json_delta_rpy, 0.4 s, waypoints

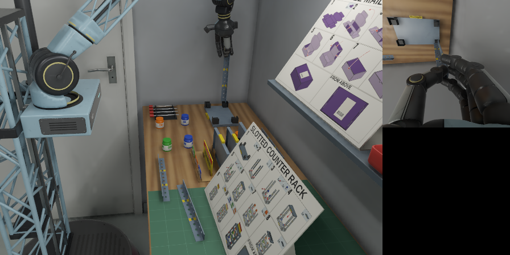R 778 511 1120, 16 19 -97, 0 98 19, 0, tips 0 -7 175, 30 -5 173, 0 12 179, -30 -6 173. Base. Camera 349 -1068 1509, 15 88 -45, 99 -15 3

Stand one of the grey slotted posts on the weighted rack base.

{"arm": {"position": {"x": -0.6, "y": -3.1, "z": -8.6}, "rotation": {"roll": 0.0, "pitch": 0.0, "yaw": 1.6}, "thumb": {"thumb_x": 0.0, "thumb_y": 14.4, "thumb_z": -7.5}, "index": {"index_x": 0.0, "index_y": -0.1, "index_z": 0.0}, "middle": {"middle_x": 0.0, "middle_y": -26.4, "middle_z": -12.6}, "ring": {"ring_x": 0.0, "ring_y": -0.2, "ring_z": 0.0}}, "base": {"forward": 0.2, "left": 0.0, "turn_left": 0.0}}
